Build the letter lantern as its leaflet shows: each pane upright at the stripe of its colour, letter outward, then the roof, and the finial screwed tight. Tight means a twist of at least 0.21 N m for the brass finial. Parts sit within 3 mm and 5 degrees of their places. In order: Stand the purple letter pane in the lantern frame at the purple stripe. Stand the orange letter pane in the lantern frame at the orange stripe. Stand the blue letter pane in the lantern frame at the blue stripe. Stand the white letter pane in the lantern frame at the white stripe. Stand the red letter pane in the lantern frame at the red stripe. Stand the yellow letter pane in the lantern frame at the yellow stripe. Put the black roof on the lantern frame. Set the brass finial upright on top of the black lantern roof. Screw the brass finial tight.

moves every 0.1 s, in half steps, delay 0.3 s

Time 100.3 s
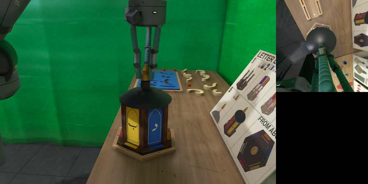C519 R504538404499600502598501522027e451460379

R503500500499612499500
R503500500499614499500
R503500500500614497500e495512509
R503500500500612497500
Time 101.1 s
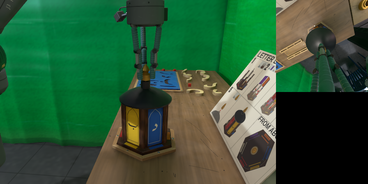C519 R504539404502600501507500400027e449463381

R501500499500614497500
R501500499499614499500e500518506
R501500499499612499500
R501500499499612499500
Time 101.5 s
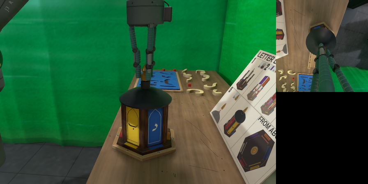C519 R504539404501600499429500430027e449465382

R501500499499612499500
R501500499497612497500
R501500499499614499500
R501500499499614499500
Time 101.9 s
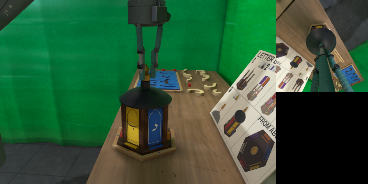C519 R504539404500600498400500509027e450469383

R501500499497586500500
R501500499499540499500
R501500499500510500500
hold
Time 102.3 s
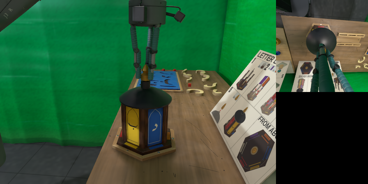C519 R504539404498600499443500582027e451471384

hold
R501500499500498500510
R501500499500498500509
R500500500499500501500
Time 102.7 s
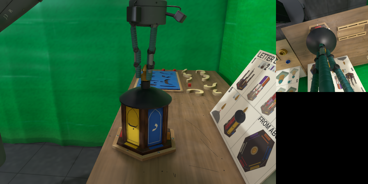C519 R504539404498600499458500591027e451472384

hold
R499502501500474500500
R499500501500428500500e492498501
R500500500500396500500
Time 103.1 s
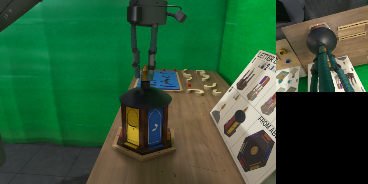C519 R505539404498600499458500591036e452472384

R500500500500388500500
R500500500501388501500
R500500500501386501500
R500500500500388500500
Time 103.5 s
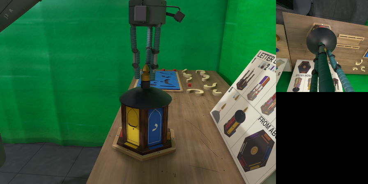C519 R504539404499600498421501562036e451471384

R500500500500388500500
R500498500500388500500
R501500501500388500500
R501500501500386500500
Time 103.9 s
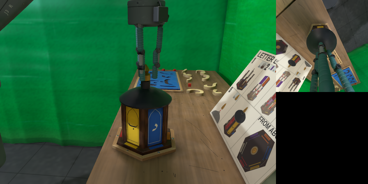C519 R504539404501600498402501480036e449467383

R500500500500386503500
R500498500500388503500e501498496
R500500500501388501500
R499500501500388500500
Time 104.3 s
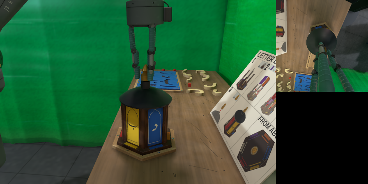C519 R505539404503600499452501412036e448464382

R500500500500388500500
R500500500499388501500
R500500500499386501500
R500500500501386501500
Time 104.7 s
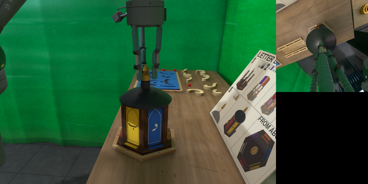C519 R504539404502600501535501406036e449463381

R500500500501388501500
R500500500500388500500
R500500500499388501500
R499500499499388501500
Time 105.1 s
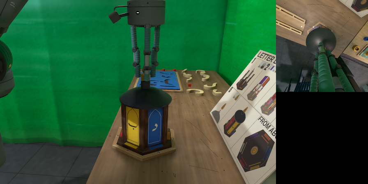C519 R504539404500600502594500467036e450461380

R501500499501388501500
R500500500501412501500
R500500500500458500500
hold
